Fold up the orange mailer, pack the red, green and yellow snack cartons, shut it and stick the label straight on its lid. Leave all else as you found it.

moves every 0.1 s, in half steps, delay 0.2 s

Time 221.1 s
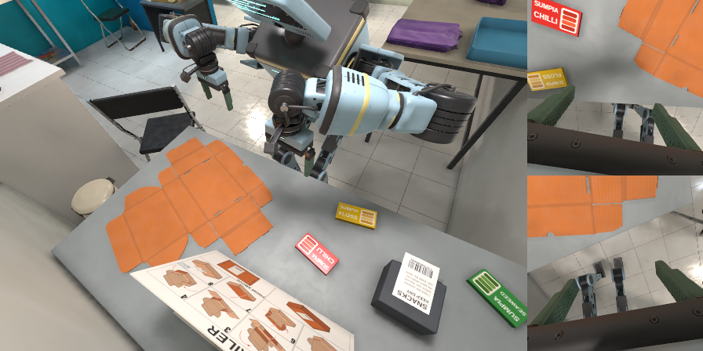C553 R448634433501600499427501568110e405591497 L506627352499600500427499568110e581589344

hold
R500496500 L500496500
R500488500e497506494 L500488500e495510493
R500476500e495504490 L500474500e491510492
R500466500e497494492 L500466500e493498493
R500456500e501482493 L501456501e491486498
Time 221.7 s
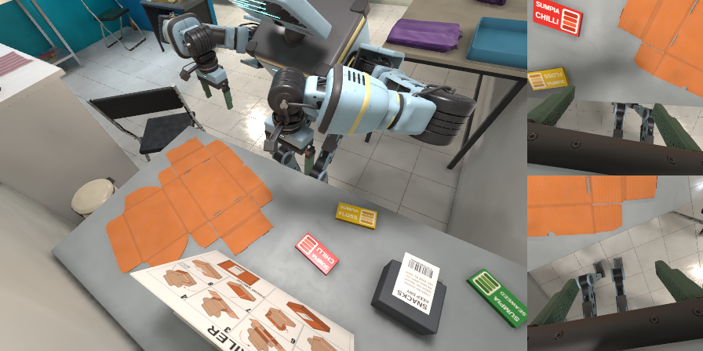C553 R448632433501600499426501568110e405592497 L506625352499600500427499568110e581590343

R500446500499500501500e502478491 L501446501499500501500e489484498
R501448501e503476494 L500448500e490480499
R500456500e504472496 L500456500e492476500
R500464500e503472497 L500462500e493474502
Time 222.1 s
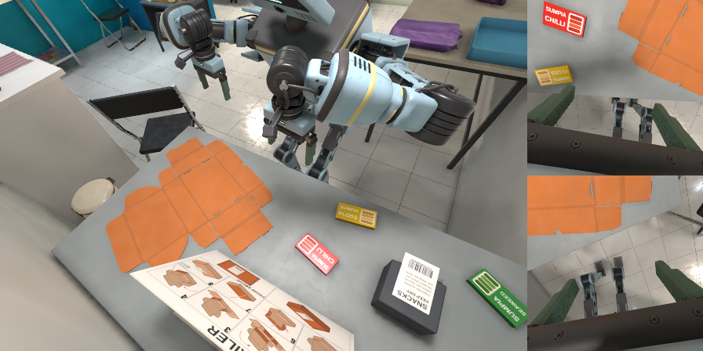C553 R448622433500600499426501568110e405589495 L506615352498600499427499568110e579588342

R500462500e503470497 L500462500e493472502
R500452500e504466498 L499454501e493468502
R500452500e504464498 L500452500e494466503
R500454500e506462500 L500454500e496464504
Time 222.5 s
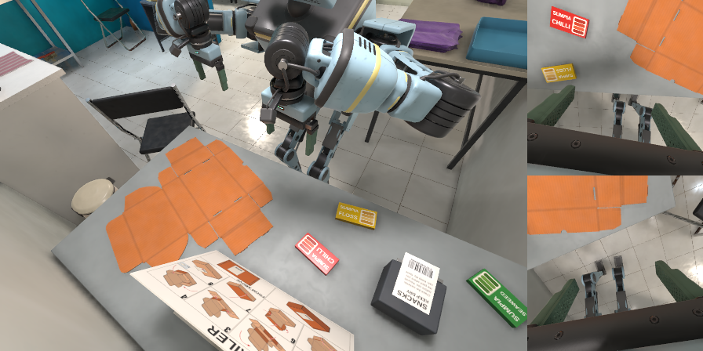C553 R448613433500600499426501568110e406582495 L506606352498600499427499568110e578582343

R500460500e504466501 L500460500e496468504
R500460500e506468500 L500460500e494472503
R500458500499500501500e507464501 L500458500e496466504
R500460500e509464502 L500460500e499464504
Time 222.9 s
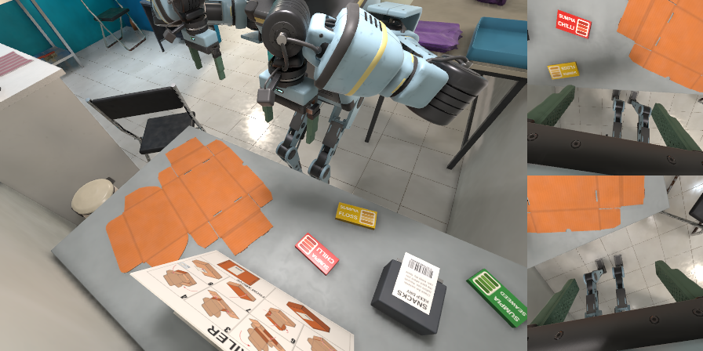C553 R448603433500600499426501568110e407575495 L506596352498600499427499568110e577575344

R501460501e507466501 L501460501e499470507
R500458500e509464502 L500458500e496468507
R500464500e509468502 L500464500e498468509
R500470500e509474502 L500470500e498474509
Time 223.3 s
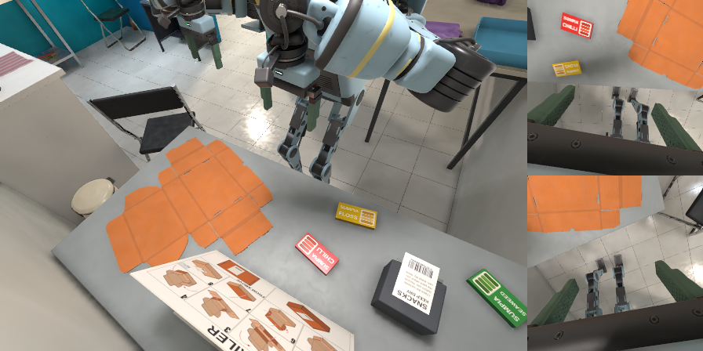C553 R448594433500600498426501568110e408567495 L506587352498600499427499568110e576568345

R500472500e510474504 L499472499e499474510
R499480499501500499500e510478507 L499482499e502474513
R499494499e507496501 L499496499501500499500e500486508
R499502499501500499500e504506496 L499504499
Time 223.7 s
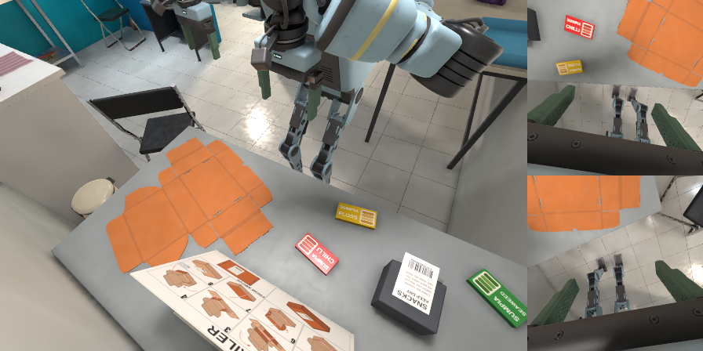C553 R448587433500600498426501568110e410561496 L506580352498600499427499568110e576561347

hold
hold
hold
hold
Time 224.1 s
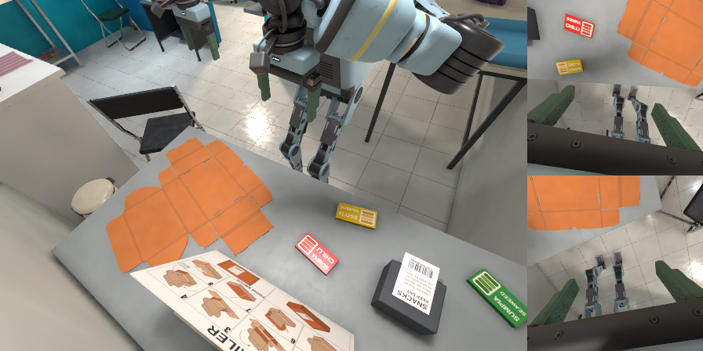C553 R448588433501600500427501568110e411561496 L506581351499600500427499568110e576560348

B505500498
B517499494
B532499489
B541498486
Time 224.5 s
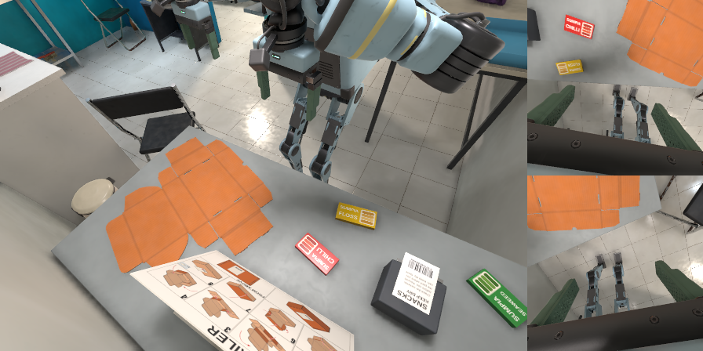C553 R447587433501600499427501568110e411561495 L505580351499600500427499568110e575560347

B540498487
B529499491
hold
hold
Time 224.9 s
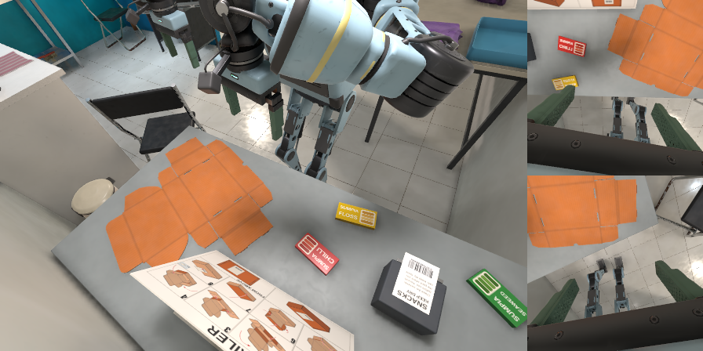C553 R432588424501600500429501571110e400561490 L487581340499600500429499571110e559560336

hold
hold
hold
hold
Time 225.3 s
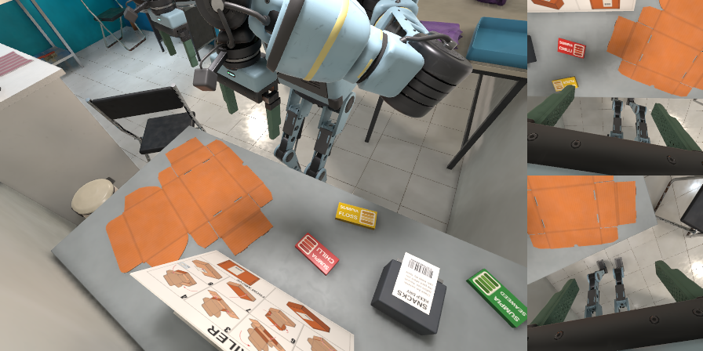C553 R433587425500600499429501571110e398561488 L488580341499600500430499571110e557560334

hold
hold
hold
hold
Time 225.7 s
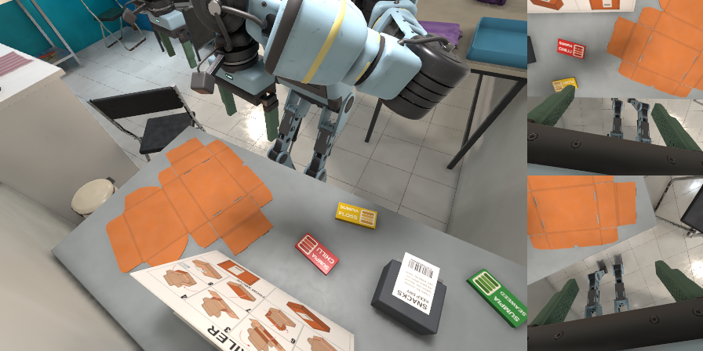C553 R433587425501600499430501571110e398561489 L487580340499600500430499571110e557560334

R486526489497502500460e498496512 L485528493500502503460e503498500
R471550479496502502460e498492522 L470554486499502504460e508494499
R458568473493504502460e495502522 L460574480499502507460e500504500
R450578466490506502460e496522515 L454584477497504510460e493524499
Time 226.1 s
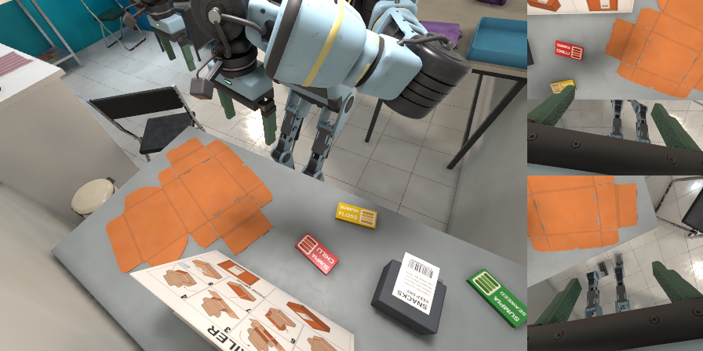C553 R432589423501600499430501571102e398560489 L486583340498600500430499572110e557560334

R450584464491506505469e496538507 L452592476497504510462e486540499
R450582464491504505500e497540503 L449588476497504510500e482540500
R451584465489504504500 L451590478498504509500
R451584465489504504500 L451590478498504509500
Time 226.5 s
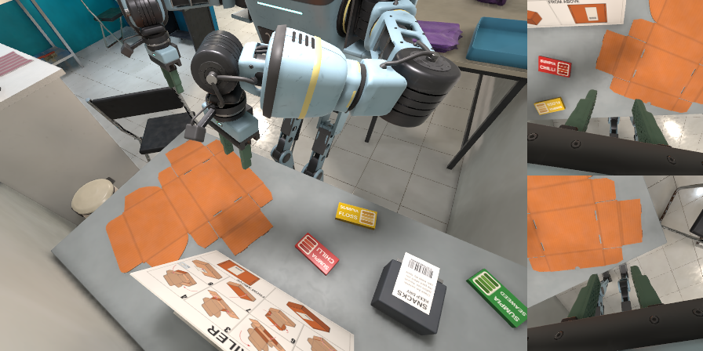C553 R420608416498600492433504574042e397564492 L475602335491600499432495573045e556564333

R451582465492506504500 L451588478497502510500
R451584462492506504500 L452590476498502512500
R451582462489504504500 L452590476500504510500
R451582465489504504500 L452588476498504509500
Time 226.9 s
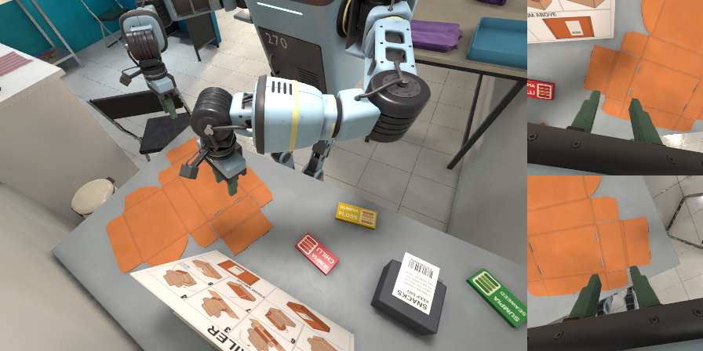C553 R410626408495599486435507576042e397574492 L464622330485599497434492575043e550573334

R451584465491506505500 L451590478497504510500
R452584463491506505500 L449590476497504510500
R451582462489504504500 L449590476497504510500
R451582462490504502500 L451588478497502510500
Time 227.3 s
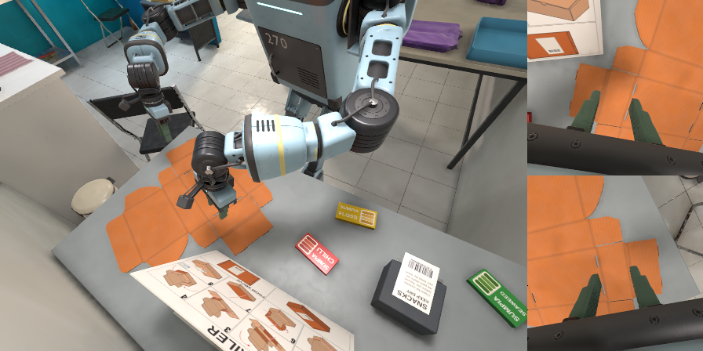C553 R399644400491598480438511578042e399583489 L454642324478598497437488577043e543584337

R451582465492506504500 L451588478497502510500
R456580466491506505500 L454586477498504509500
R469572475 L469578484
R485560487e517524480 L484564494499500504500
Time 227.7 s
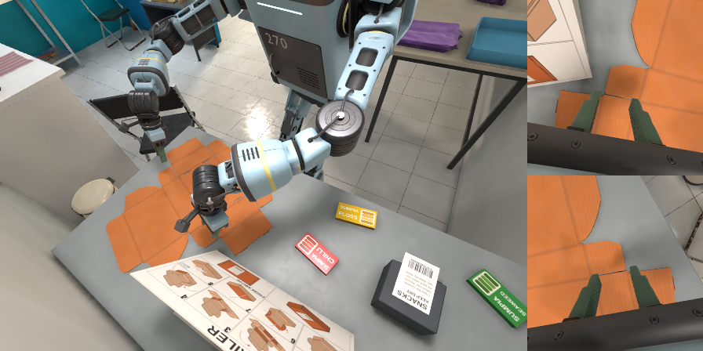C553 R390660394489596475440514579042e403592483 L444658320472596496440486578043e533594344

R497538495497500500500 L494540498
R501524498 L498524499
R501510498
L499504502
